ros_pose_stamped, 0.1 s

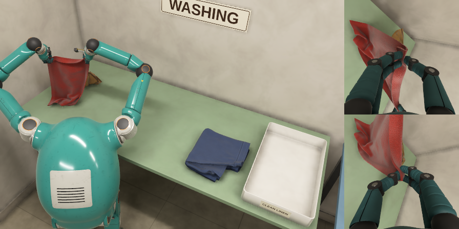R 585 15 342, 64 35 -69, 74 0 68, 0, tips 0 -6 146, 12 4 148, -12 6 147. L 590 228 341, 68 -2 -74, 74 -1 68, 1, tips 0 12 146, 12 -5 146, -12 -6 147. Base. Camera -1029 -357 1297, 75 -7 -66, -7 -100 3
right_pose: {position: {x: 0.5852, y: 0.0154, z: 0.3418}, orientation: {x: 0.605, y: 0.693, z: 0.369, w: 0.137}}
right_gripper: {position: 0.0000}
right_thumb: {thumb_x: 0.0000, thumb_y: -0.0061, thumb_z: 0.1460}
right_index: {index_x: 0.0115, index_y: 0.0044, index_z: 0.1477}
right_middle: {middle_x: -0.0115, middle_y: 0.0060, middle_z: 0.1472}
left_pose: {position: {x: 0.5905, y: 0.2277, z: 0.3405}, orientation: {x: 0.664, y: 0.654, z: 0.253, w: 0.261}}
left_gripper: {position: 0.0007}
left_thumb: {thumb_x: 0.0000, thumb_y: 0.0123, thumb_z: 0.1465}
left_index: {index_x: 0.0115, index_y: -0.0050, index_z: 0.1461}
left_middle: {middle_x: -0.0115, middle_y: -0.0060, middle_z: 0.1465}
base: {forward: 0.0000, left: 0.0000, turn_left: 0.000}

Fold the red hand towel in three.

right_pose: {position: {x: 0.5912, y: -0.0057, z: 0.3735}, orientation: {x: 0.581, y: 0.688, z: 0.404, w: 0.162}}
right_gripper: {position: 0.0004}
right_thumb: {thumb_x: 0.0000, thumb_y: 0.0119, thumb_z: 0.1369}
right_index: {index_x: 0.0115, index_y: -0.0115, index_z: 0.1401}
right_middle: {middle_x: -0.0115, middle_y: -0.0076, middle_z: 0.1408}
left_pose: {position: {x: 0.5966, y: 0.2064, z: 0.3723}, orientation: {x: 0.650, y: 0.640, z: 0.285, w: 0.293}}
left_gripper: {position: 0.0000}
left_thumb: {thumb_x: 0.0000, thumb_y: -0.0061, thumb_z: 0.1375}
left_index: {index_x: 0.0115, index_y: 0.0065, index_z: 0.1411}
left_middle: {middle_x: -0.0115, middle_y: 0.0069, middle_z: 0.1409}
base: {forward: 0.0000, left: -0.0001, turn_left: 0.000}
